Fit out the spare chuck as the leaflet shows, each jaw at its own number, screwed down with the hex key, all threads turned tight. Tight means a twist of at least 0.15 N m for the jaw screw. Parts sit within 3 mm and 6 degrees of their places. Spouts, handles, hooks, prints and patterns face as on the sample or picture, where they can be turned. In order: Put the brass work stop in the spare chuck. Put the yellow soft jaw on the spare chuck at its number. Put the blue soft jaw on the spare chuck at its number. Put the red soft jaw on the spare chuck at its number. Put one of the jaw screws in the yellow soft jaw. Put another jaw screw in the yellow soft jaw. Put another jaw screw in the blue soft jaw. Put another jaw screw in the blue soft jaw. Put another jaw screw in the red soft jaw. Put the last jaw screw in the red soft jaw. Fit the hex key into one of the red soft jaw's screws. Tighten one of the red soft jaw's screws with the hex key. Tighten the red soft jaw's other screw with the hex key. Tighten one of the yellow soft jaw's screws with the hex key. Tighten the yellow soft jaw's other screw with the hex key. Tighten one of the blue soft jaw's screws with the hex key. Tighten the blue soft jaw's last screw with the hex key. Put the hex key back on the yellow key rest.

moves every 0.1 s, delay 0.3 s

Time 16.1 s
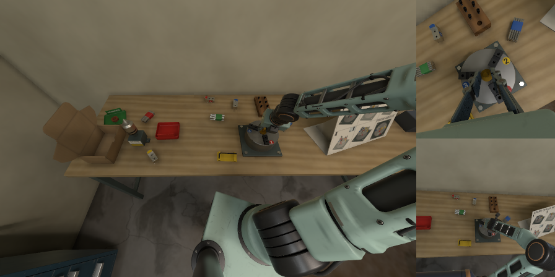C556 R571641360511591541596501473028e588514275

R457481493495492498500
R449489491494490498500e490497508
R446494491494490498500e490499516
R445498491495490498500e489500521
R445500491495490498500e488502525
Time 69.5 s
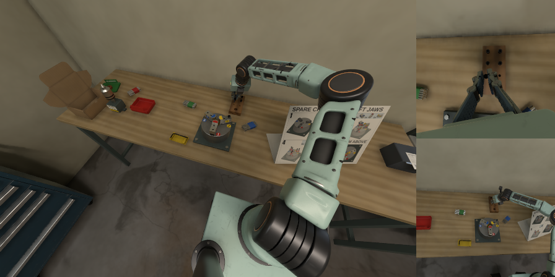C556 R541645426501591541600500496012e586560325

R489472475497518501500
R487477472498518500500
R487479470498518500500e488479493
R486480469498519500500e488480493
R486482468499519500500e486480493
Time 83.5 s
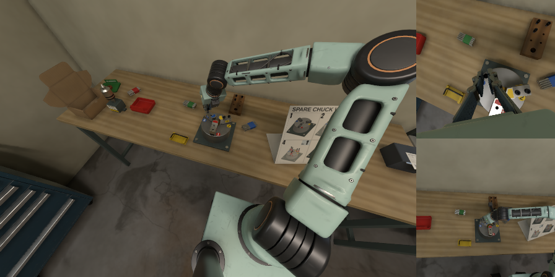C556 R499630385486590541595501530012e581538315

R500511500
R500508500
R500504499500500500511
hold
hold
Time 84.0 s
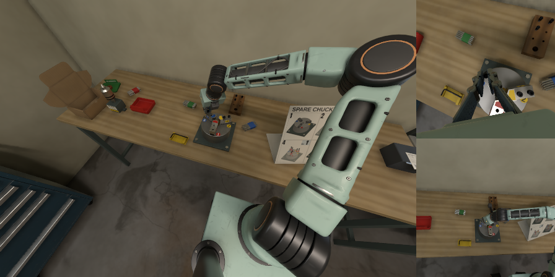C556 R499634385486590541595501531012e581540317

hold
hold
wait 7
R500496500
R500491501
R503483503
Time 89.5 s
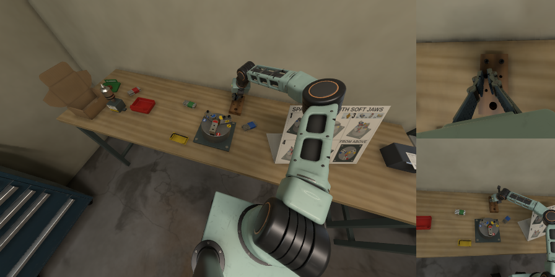C556 R544657436500590543600500499012e582570330

R500491500
R500488499e503497498
R500487499
R500487500
R499486499500499500500
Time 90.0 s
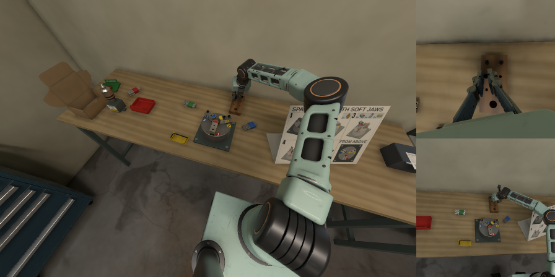C556 R544654436500590543600500499012e582568330

R496478495500497500500
R492469489499494500500
R485464480499492500500e508479488
R479465472499490500500e510477485
R475469467499489500500e510477483
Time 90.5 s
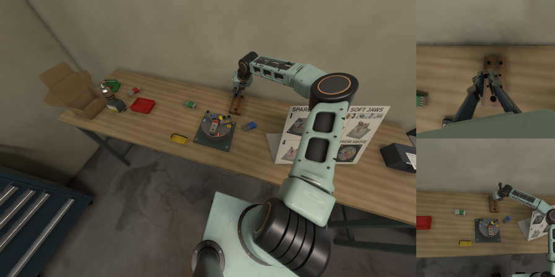C556 R543644434499590543600500502012e583564328

R472473463498488500500e509478483
R469477459498488500500e508479483
R468479458499488500500e507480483
R467481458499488500500e506482484
R468482458499488501500e505485485
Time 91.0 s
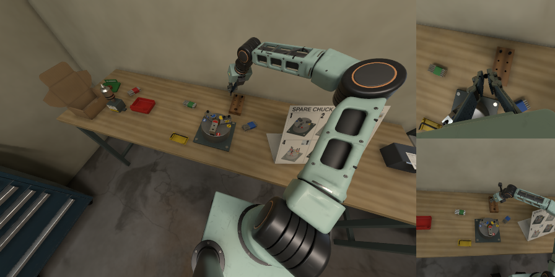C556 R531627417491591541598500521012e588551320

R467485457499488501500e504486486
R467489458500488501500e503489488
R470500462500489501500e503494493
R474510466500489501500e503499497
R481517476500492501500e502503501
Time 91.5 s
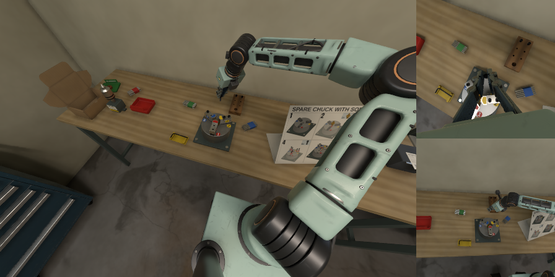C556 R514617394483591538591499542012e591541311

R489520486500495500500
R495517494499497500500
R499511498
R500506500
R500504500
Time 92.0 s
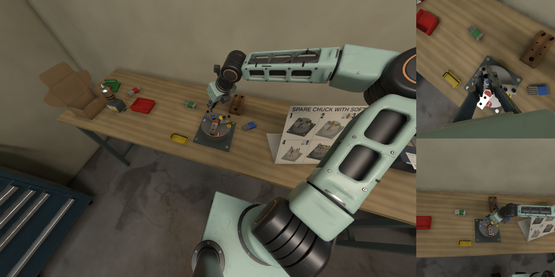C556 R504624380477590536583499555012e592540309

hold
R500501500
hold
hold
hold
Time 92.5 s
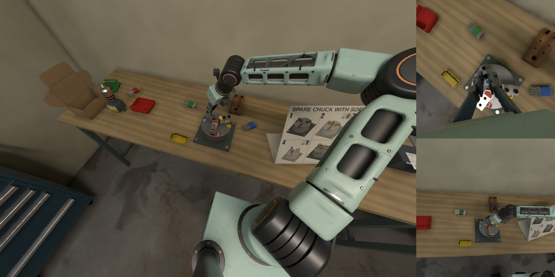C556 R503627380477591535583500555012e592541310

R500502501501500501500
R500504501
R501505501
R500505500
R500505500
R500504500
R500503500
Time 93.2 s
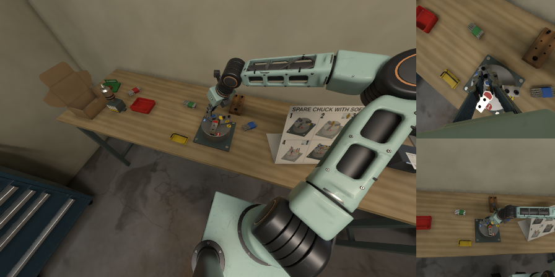C556 R504628381476590536583500555012e593542310

R500502500
hold
hold
hold
R500504500
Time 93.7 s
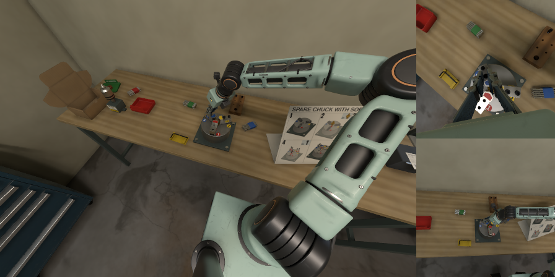C556 R504630381476590536583500555012e592542311

R500507500
R500510500e501506504
R500510500
R500507500
R499504500500500500511
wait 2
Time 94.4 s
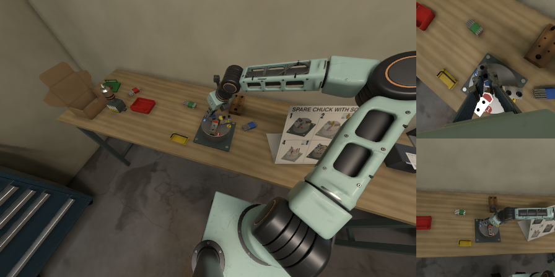C556 R504634381476590536583500555012e592544312

hold
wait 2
R501496500
R501491500
R503484503500501500500
R507479507500503500500
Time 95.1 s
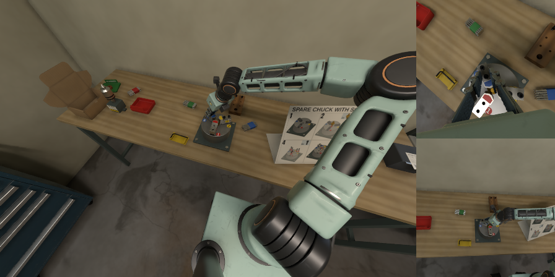C556 R503635381476590536583500555023e592545312

R515479516499506500500e502497496
R522484523498508499500e502502499
R529492531499510499500e501505502
R533500535499511500500
R535507537499512500500
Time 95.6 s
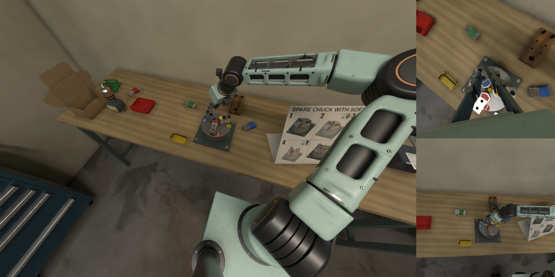C556 R507627384478590537586500551023e593542310

R537510538500512499500
R535511536500512499500e499513510
R535511537501512499500e498516512
R536513538501512499500e496516513
R535513537501512499500e494515513
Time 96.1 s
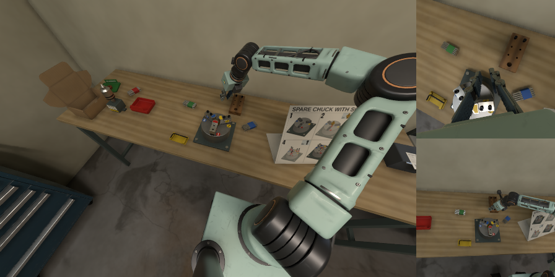C556 R524627403486592538594501533023e593546313

R534514536501512500500e493516514
R534517536502512500500e492519515
R530521533502511499500e491520514
R527525530502511499500e489521515
R520525524502509499500e490520513
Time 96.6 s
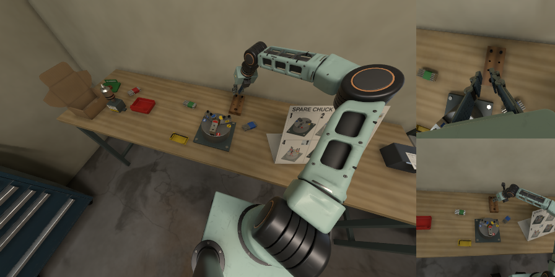C556 R543634423495592540599501511023e590555320

R514523517502506499500
R506516510501503500500
R502510506501502500500
R500504503
hold
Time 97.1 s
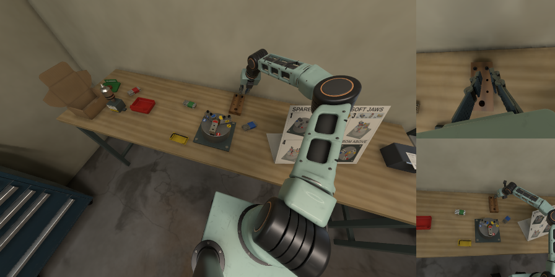C556 R556646437503591541600500494023e585566328

R500501500
hold
hold
hold
R500504501
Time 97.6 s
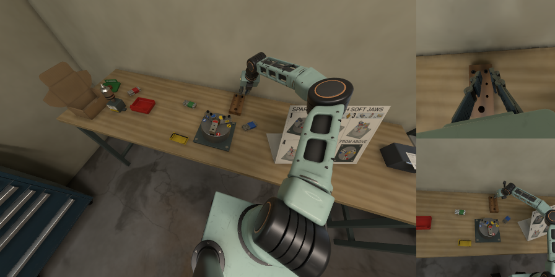C556 R556649439503591542600500492023e584568329

R500509503
R500515506
R500517508
R500514507500499500500
R500507504
R501502501
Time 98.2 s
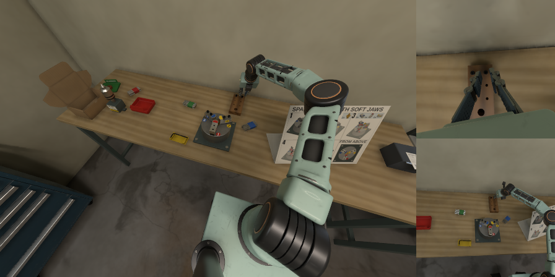C556 R557653441503591542600500492023e583571330

R500501500
R500501500500500500477
hold
hold
hold
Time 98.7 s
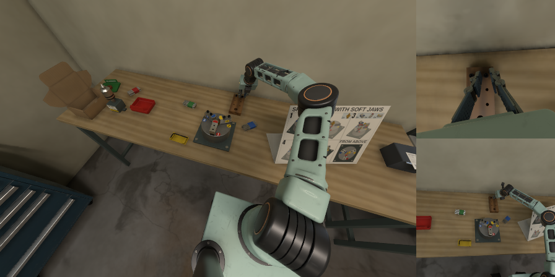C556 R557657443503591542600500493023e581574332

hold
hold
hold
hold
hold
hold
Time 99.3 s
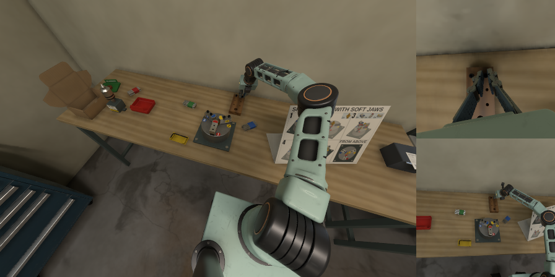C556 R556657443503591542600500493012e581574332

R500498500
R500495500
R500492500
R500490500
R500488500
R500487500e502496498
R499487500
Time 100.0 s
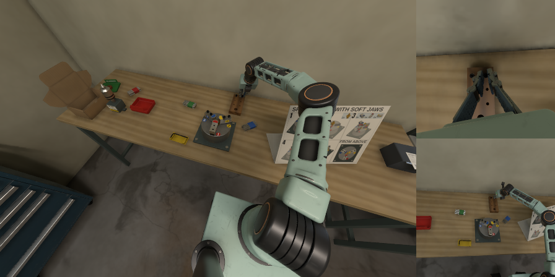C556 R556655443503591542600500493012e581573331

R499487499
R494480497500499500500
R489471493500498500500
R481466487500496500500
R473466480499495500500e504477490
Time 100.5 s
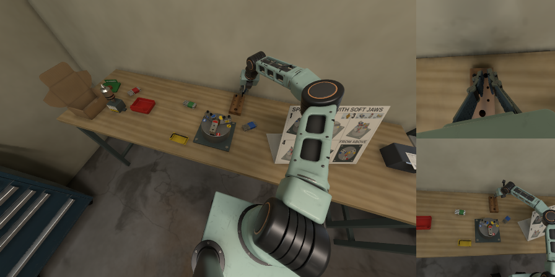C556 R556650442503591542600500493012e582570331

R469471473499495500500
R467476468499495500500
R467480463499494500500
R469483460499494501500e508477483
R470485457499494501500e509479482
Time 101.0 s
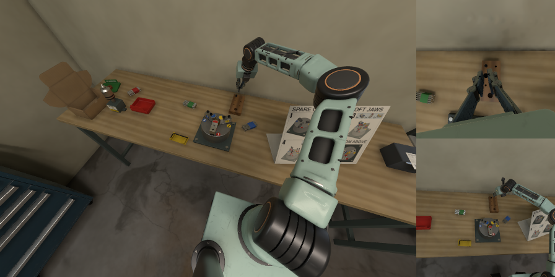C556 R545632433500591542600500500012e583558326

R471486456499494501500e507478481
R473487454499494500500e505478481
R474489453499494500500e505479480
R477490453499495501500e504480480
R477491452499495501500e504481479
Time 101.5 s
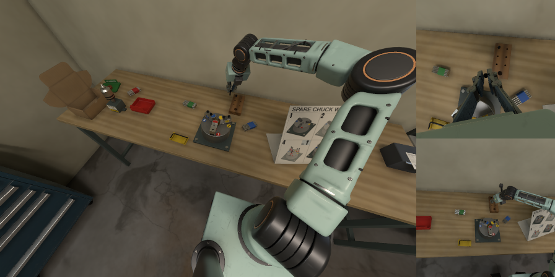C556 R529623412496591542599500511012e587543315

R478492451499494500500e503482479
R478494450499494500500e503483479
R479497451499494501500e503485480
R481501451499494501500e502487481
R483507456499495501500e501491486
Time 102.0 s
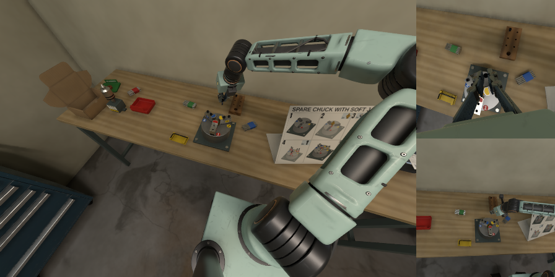C556 R516617385492591541598499521012e589532304

R485513461499495500500e500494492
R490516474499496500500
R494517485
R497514493500499501500
R499509498
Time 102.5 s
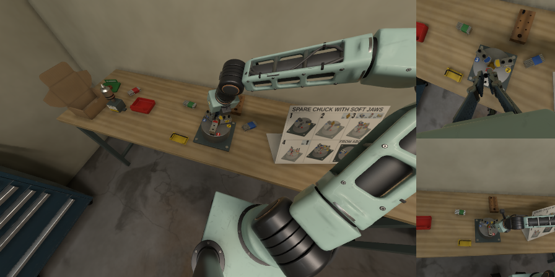C556 R508619362488591540595500530012e589525295

R500505500
R500503500
R500502500
hold
hold
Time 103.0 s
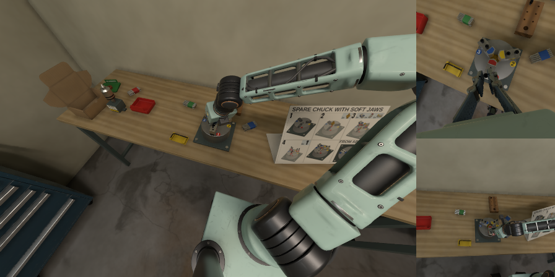C556 R506626356486591540594500533012e588525296

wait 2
R501503500
R501505500499500501500
R501506500
R501506500
R500506500
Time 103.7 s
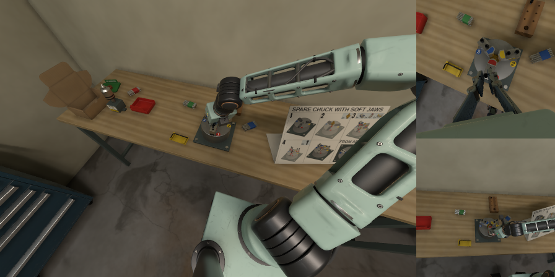C556 R506627356486591540594500533012e588525296

R499504500
R500503500
R500502500
R500501500
hold
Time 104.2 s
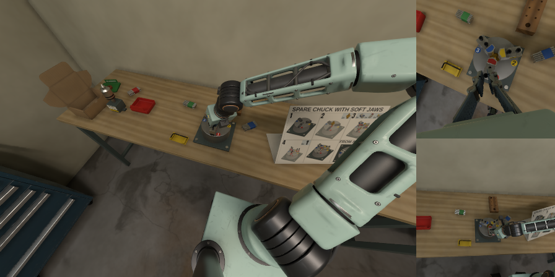C556 R506630356485591539594501533012e588526298

hold
R500503500
R500507500
R500510500e500505507
R500510500
R500508500
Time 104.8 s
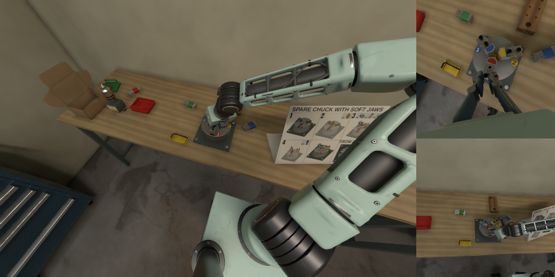C556 R506631356485591539594501533012e588526298

R500504500500500500511
R500502500
hold
hold
hold
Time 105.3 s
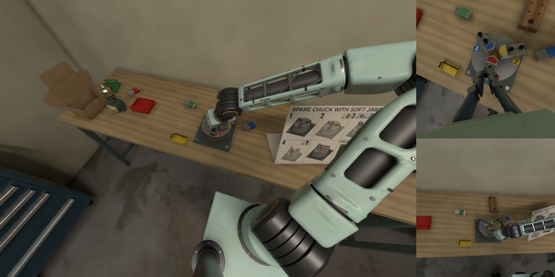C556 R506635356485591539594501533012e588528301

hold
R500496500
R501491501
R502482505
R505476510500502500500
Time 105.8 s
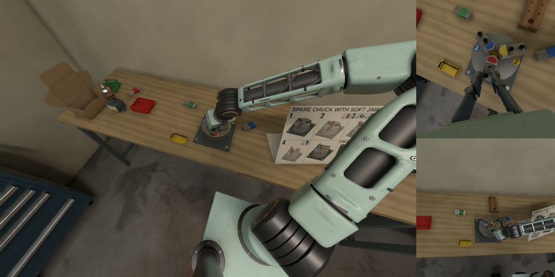C556 R506635356485591539595501533023e588528301

R511476520500503499500e506501494
R516480531500504499500e508507500
R520490540500505500500e506510507
R523497546500506500500e504513513
R524503548500505500500e502516517
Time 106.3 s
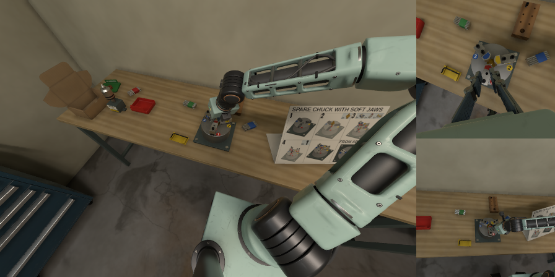C556 R509624363487591539595501530023e590526297

R525507549500505500500e500517518
R524509548501506499500e499518519
R524510548501506499500e498519520
R524510547501506499500e497520520
R524510547502506500500e496521520
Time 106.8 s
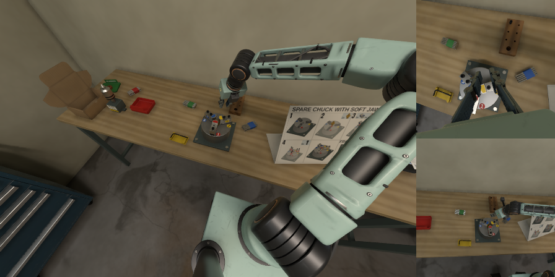C556 R521625388491592539598501520023e592534304

R524511548502506500500e494522521
R523512548501505499500e491523522
R523514547501505499500e489525522
R523517546502506499500e488527522
R521521542502506500500
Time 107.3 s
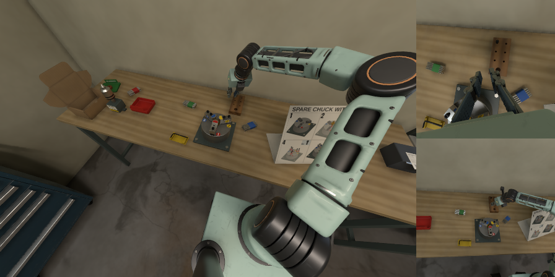C556 R533630411495591540599501511023e590546315

R519524539502505500500
R514527532502504499500
R509525523502503499500
R505519514502502499500
R502512508
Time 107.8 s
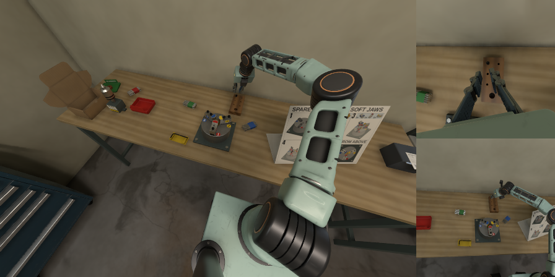C556 R545642436499591541600501500023e583561327

hold
hold
R500500500
hold
hold
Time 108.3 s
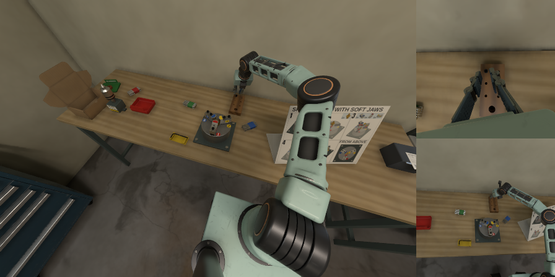C556 R547649442501591542600500498023e578569332

R500503501
R500506503
R500510506
R500513507500501500500e495514505
R500514507
R500513506
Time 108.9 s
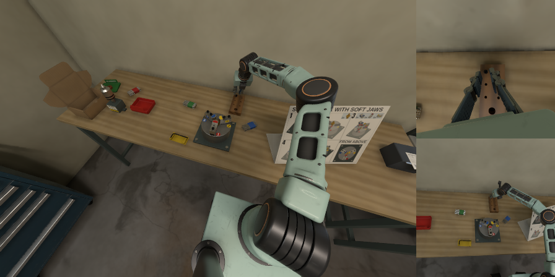C556 R547651443501591542600500498023e578569332

R500508504
R500503502
R500501501
hold
R500500500500500500477
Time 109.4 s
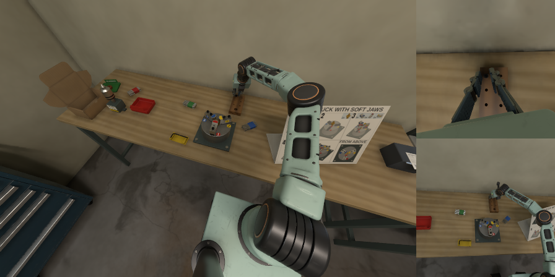C556 R547657446501591542600500497023e575575335

hold
hold
hold
hold
hold
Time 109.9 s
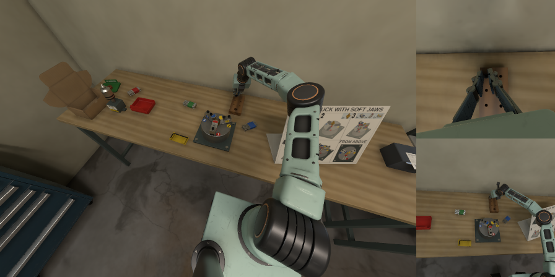C556 R547657446501591542600500497012e575576335

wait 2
R499498500
R499496500
R500493500
R500490500
R500488500
R500487500
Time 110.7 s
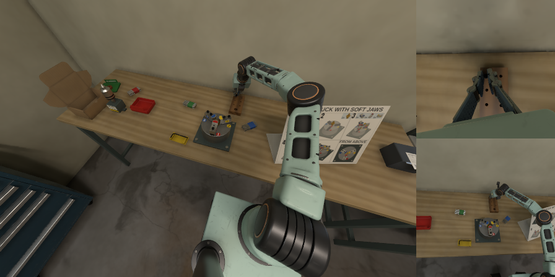C556 R547656446501591542600500497012e575575335

R500487499
R500486498
R497479494
R493472487e508481492
R489466477500501500500
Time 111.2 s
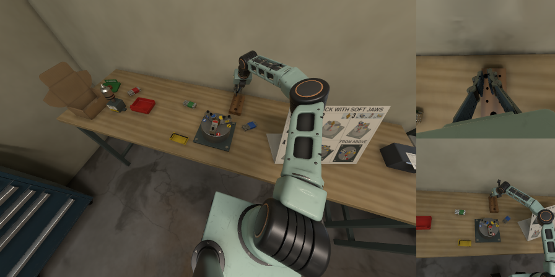C556 R547649445502591542600500497012e575572334

R485466468
R481469461499501501500
R479475457499502501500e511467479
R478481455e509470479
R476483453499501500500e505470479
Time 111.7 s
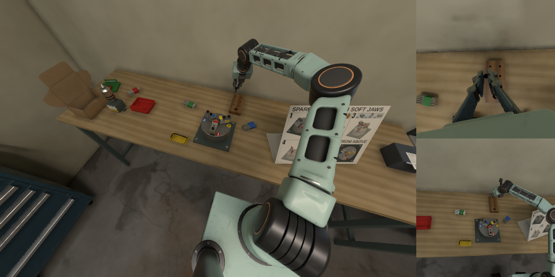C556 R541633434502590543600500496012e580558328

R476484453e502470479
R476485452499501500500e500471479
R476486452499502501500e498473479
R475486451e495474478
R475487451e493475479
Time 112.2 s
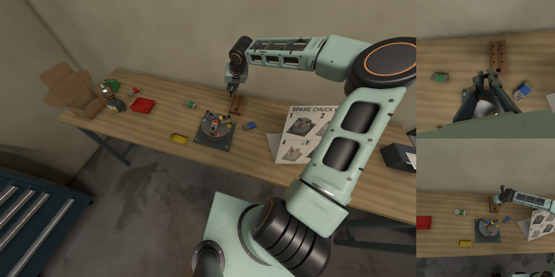C556 R530623409503590543600500494012e584541316

R475488451499501500500e491476480
R475492452499502500500e490478482
R475498453e489481484
R477507457499501501500e488486489
R480515463499501501500e488491495
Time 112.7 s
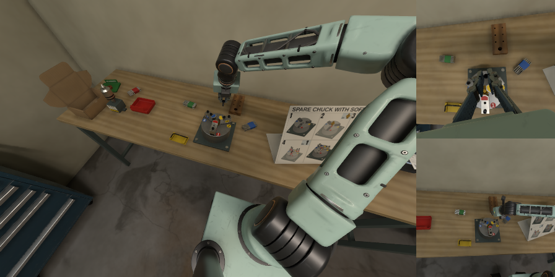C556 R518616385504590543600500492012e581526303

R487519476
R492521486
R497516494
R499511497
R500506500
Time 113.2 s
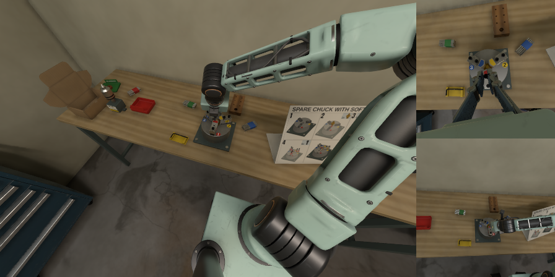C556 R508622364505590543599500489012e575518298

R499504500
R500502500
hold
hold
hold
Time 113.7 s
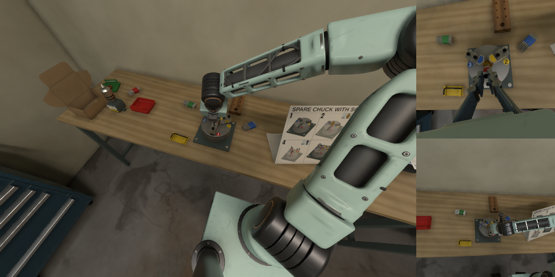C556 R507627362504591542599500489012e573519301

hold
R500501501
R501502501
R501503501499500499500
hold
R500503500
R500504500
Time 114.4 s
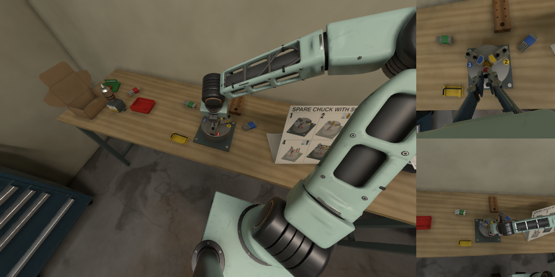C556 R507627363504591542599500489012e573520301

R500505500
R500504500
R500503500
R500502500
hold
